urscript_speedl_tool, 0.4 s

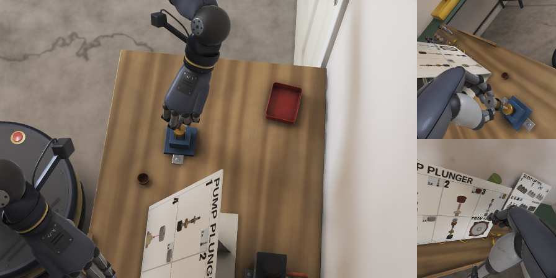R -192 1048 247, 0 100 0, 77 0 -64, 96, tips 15 -12 123, 21 106 124, 4 106 125, -13 107 122, -28 104 102. L -48 1213 585, 0 100 2, 46 -1 89, 12, tips 13 -33 123, 24 -62 125, 7 -59 124, -10 -40 63, -21 -39 57. Base. Camera 1360, 1 92 40, 100 -1 0

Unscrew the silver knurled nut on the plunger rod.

speedl(in_tool([0.000, 0.000, 0.000, 0.00, 0.00, 0.00]), a=5) # right
rq_move(0) # right
set_thumb([0.000, 0.000, 0.000]) # right
set_index([0.000, 0.000, 0.000]) # right
set_middle([0.000, 0.000, 0.000]) # right
set_ring([0.000, 0.000, 0.000]) # right
set_little([0.000, 0.000, 0.000]) # right
speedl(in_tool([0.003, -0.002, 0.000, 0.01, 0.00, -1.71]), a=5) # left
rq_move(255) # left
set_thumb([0.003, -0.001, 0.000]) # left
set_index([0.000, 0.000, 0.000]) # left
set_middle([0.000, 0.000, 0.000]) # left
set_ring([0.000, 0.000, -0.009]) # left
set_little([0.000, 0.000, -0.009]) # left
set_base([0.000, 0.000, 0.000])
